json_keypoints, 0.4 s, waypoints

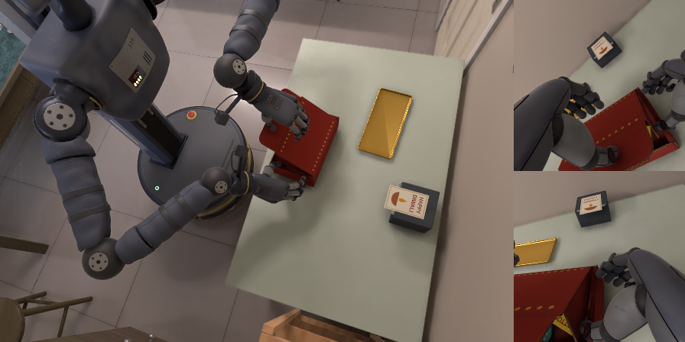R 563 -98 82, 17 72 -67, 95 -30 -9, 64, tips 14 8 124, 21 87 125, 4 87 125, -12 88 121, -27 87 110. L 533 -25 180, 6 0 -100, -100 5 -6, 55, tips 15 -12 125, 21 -82 125, 4 -82 125, -12 -83 121, -27 -84 110. Base. Camera 737 -380 989, -27 26 -93, 92 36 -16
{"right": {"points": [542.7, -184.4, 162.8, 523.0, -85.2, 85.6, 603.1, -110.9, 78.3], "thumb": [13.6, 7.9, 123.9], "index": [21.1, 87.3, 125.3], "middle": [4.4, 87.4, 125.1], "ring": [-12.2, 88.4, 121.4], "little": [-26.7, 87.1, 109.7]}, "left": {"points": [525.1, -25.1, 299.9, 495.5, -23.5, 177.7, 570.3, -27.4, 182.6], "thumb": [14.8, -12.0, 124.6], "index": [21.3, -82.2, 125.1], "middle": [4.0, -82.0, 125.3], "ring": [-12.4, -82.7, 121.3], "little": [-27.3, -84.2, 109.7]}, "base": [0.0, 0.0, 0.000]}

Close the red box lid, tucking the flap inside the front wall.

{"right": {"points": [512.1, -200.3, 159.1, 515.0, -92.2, 90.4, 595.7, -130.9, 91.2], "thumb": [15.4, 3.4, 124.9], "index": [21.0, 87.5, 125.3], "middle": [4.4, 88.4, 125.1], "little": [-27.3, 90.0, 108.9]}, "left": {"points": [539.9, -24.6, 323.9, 507.9, -22.9, 202.2, 583.4, -27.3, 205.8], "thumb": [15.2, -11.5, 123.8], "index": [21.3, -82.3, 125.1], "middle": [4.0, -81.9, 125.3], "ring": [-12.4, -82.4, 121.4], "little": [-27.1, -83.5, 109.2]}, "base": [0.1, 0.0, 0.000]}
